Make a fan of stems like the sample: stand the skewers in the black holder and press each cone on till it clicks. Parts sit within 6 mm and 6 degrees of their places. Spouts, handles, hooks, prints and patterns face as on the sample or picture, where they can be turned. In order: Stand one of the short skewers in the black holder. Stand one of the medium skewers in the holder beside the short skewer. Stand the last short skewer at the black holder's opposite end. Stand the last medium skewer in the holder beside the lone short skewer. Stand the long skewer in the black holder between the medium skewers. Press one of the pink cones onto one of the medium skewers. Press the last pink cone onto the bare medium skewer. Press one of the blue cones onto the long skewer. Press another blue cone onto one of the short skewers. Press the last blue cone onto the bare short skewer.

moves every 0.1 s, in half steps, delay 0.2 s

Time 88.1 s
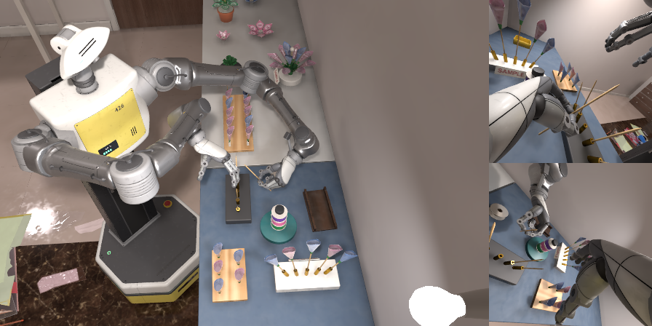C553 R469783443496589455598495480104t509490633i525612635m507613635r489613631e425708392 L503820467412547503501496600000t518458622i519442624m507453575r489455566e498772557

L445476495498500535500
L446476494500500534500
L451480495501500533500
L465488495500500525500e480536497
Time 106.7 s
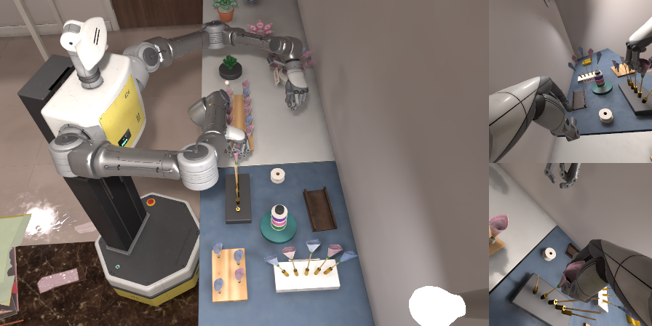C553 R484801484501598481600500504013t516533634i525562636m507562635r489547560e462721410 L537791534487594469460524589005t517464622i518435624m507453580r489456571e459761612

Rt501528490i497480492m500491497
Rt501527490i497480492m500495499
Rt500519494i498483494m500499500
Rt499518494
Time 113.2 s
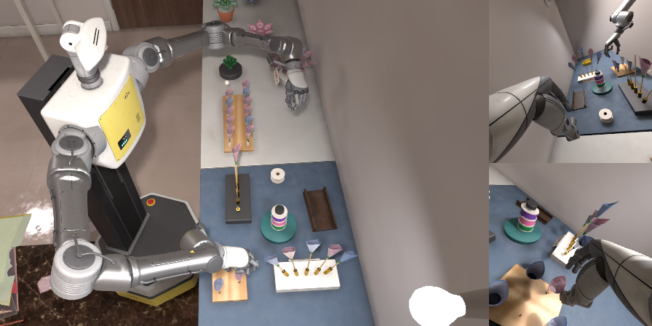C553 R486816379500600500600500507047t513519634i526582636m507582635r489543571e398720337 L537791533487594469460524589005t517464622i518435624m507453580r489456571e459761612

R497500500
R500516500
R501534501501502501500
R500546500
R497552500
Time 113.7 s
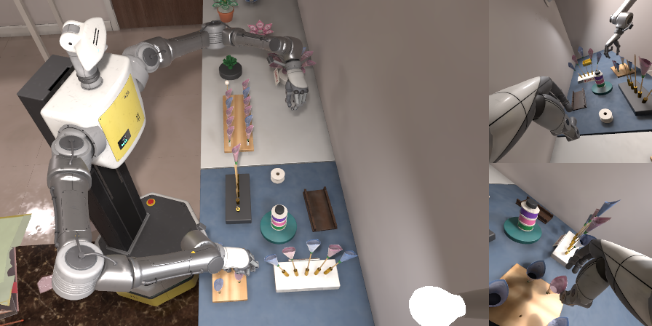C553 R487818379500600500600500507047t513519634i526582636m507582635r489543571e399721337 L537791534487594469460524589005t517464622i518435624m507453580r489456571e459761612

R496554501
R494552500
R496542499
R497528500
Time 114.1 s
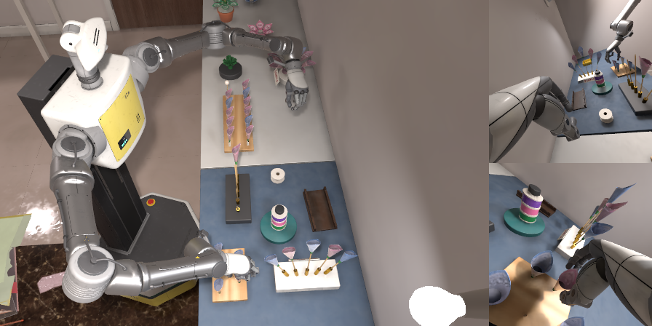C553 R487830379499600501600501507047t513519634i526582636m507582635r489543571e402728338 L537791533487594469460524589005t517464622i518435624m507453580r489456571e459761612

R497514500
hold
hold
hold
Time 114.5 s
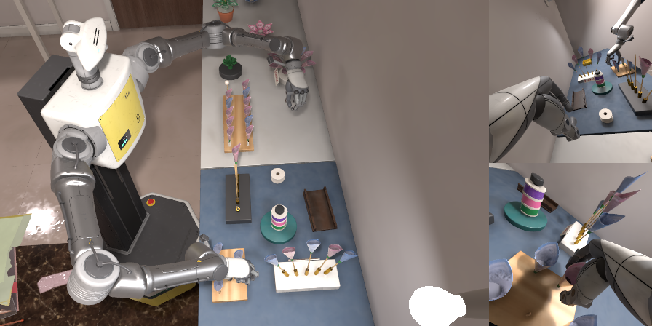C553 R487836379499600500600501507047t513519634i526582636m507582635r489543571e404733338 L537791533487594469460524589005t517464622i518435624m507453580r489456571e459761612

Rt501504500i500495500m500497500
Rt501505500i500494500m500495500
Rt501505500i500493500m500495500
Rt501505500i500493500m500495500
Rt501504500i500493500m500495500
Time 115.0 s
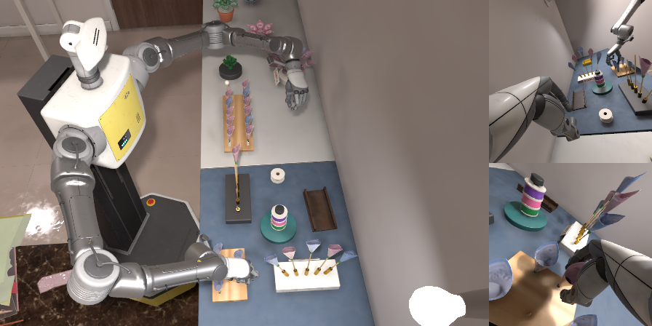C553 R487836379500600500600500507039t514523634i526577636m507579635r489543571e404733338 L537791533487594469460524589005t517464622i518435624m507453580r489456571e459761612

Rt501504500i500493500m500495500
Rt501504500i500493499m500495500
Rt501504500i500493499m500495500
Rt501504500i500494500m500495500
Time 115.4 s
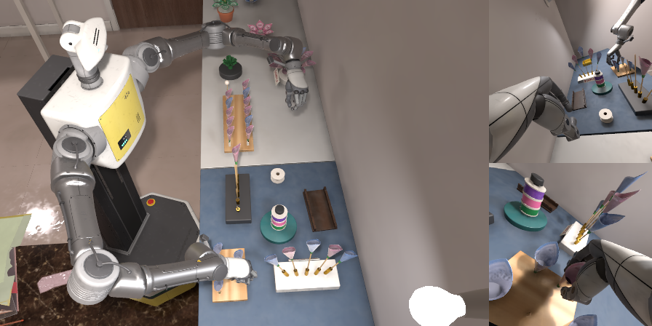C553 R487836379500600500600500507027t515528634i526569636m507573635r489543571e404733338 L537791533487594469460524589005t517464622i518435624m507453580r489456571e459761612

Rt501504500i500496500m500495500
Rt500499500i500501500m500495500
Rt500499500m500495500
Rm500495500
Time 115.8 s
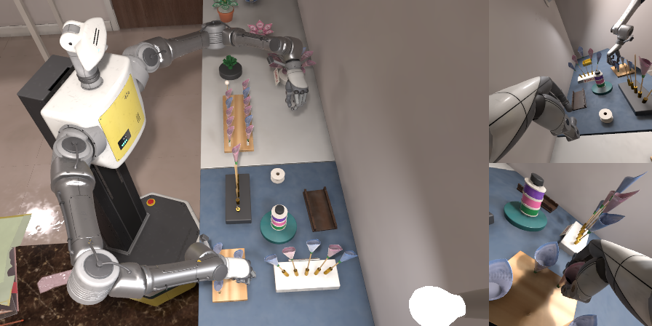C553 R487836379500600500600500507018t515531634i526564636m506566635r489543571e404733338 L537791533487594469460524589005t517464622i518435624m507453580r489456571e459761612

Rm500495500
Rt501506499i499498499m500498499
Rt501514497i499494498m500496497r500500498
Rt502516496i499493498m500495497r500500497
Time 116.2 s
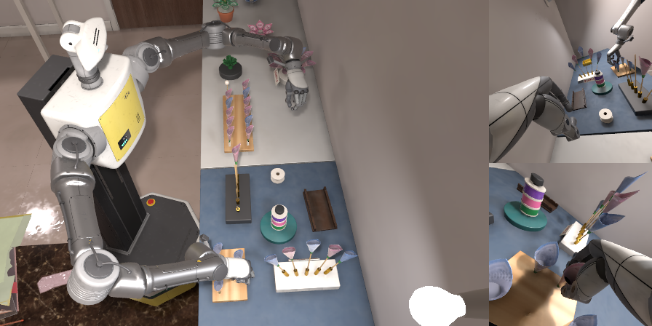C553 R487836379500600500600500507018t515529635i526565635m507561636r489543571e404733338 L537791533487594469460524589005t517464622i518435624m507453580r489456571e459761612

Rt501515496i499493498m500493497r500500497
R499488501t501517495i498491497m499492496r500500497
R499470501t501519493i498490496m499490495r500500497
R496454504t501519494r500500497
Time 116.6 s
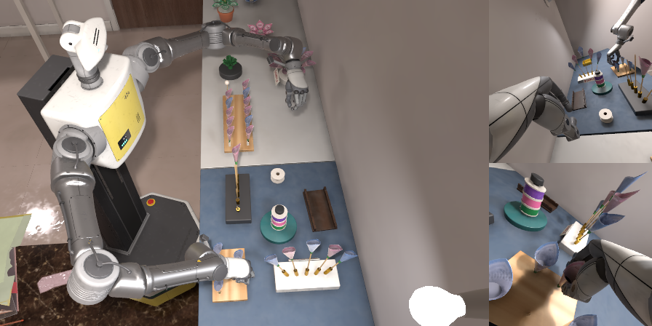C553 R486836379499600500600501507014t516533634i526564635m507562635r489543568e404733338 L537791533487594469460524589005t517464622i518435624m507453580r489456571e459761612

R494442511t501520494i498489497r500500497
R490436527504502501500t501520494r500501497e494460500
R485428551506504503500t501520494m500491496r500501497e500460503
R483428569504504504500t501521493i498488496m500490496e510468507
